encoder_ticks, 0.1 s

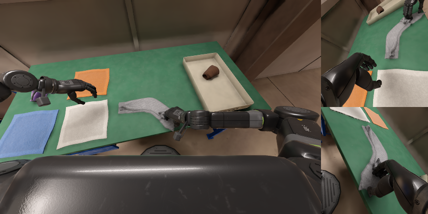R joints 51 47 -92 134 19 -61 53, 282 -60 836, 1 1 -100, 71 70 1, 43, tips 15 18 125, 21 75 126, 4 76 126, -12 76 122, -28 77 109. L joints 26 94 -41 115 107 -42 -34, 361 365 952, 0 -1 -100, -69 72 -1, 46, tips 15 -16 124, 21 -77 125, 4 -77 125, -13 -78 122, -28 -80 109. Torso joints 333. Base. Head 0 60. Camera 63 2 1406, 48 0 -88, 0 -100 0
2627,2581,997,3572,2266,1354,2648,43,15,18,125,21,75,126,4,76,126,-12,76,122,-28,77,109,2349,3112,1585,3360,3263,1573,1665,46,15,-16,124,21,-77,125,4,-77,125,-13,-78,122,-28,-80,109,333,0,0,2048,2048,2733

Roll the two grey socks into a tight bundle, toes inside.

2625,2577,997,3566,2266,1355,2648,25,16,32,122,21,66,124,4,72,125,-12,70,122,-28,71,109,2349,3112,1586,3360,3263,1572,1665,46,15,-17,124,21,-77,125,4,-77,125,-13,-78,122,-27,-80,109,333,0,0,2048,2048,2733
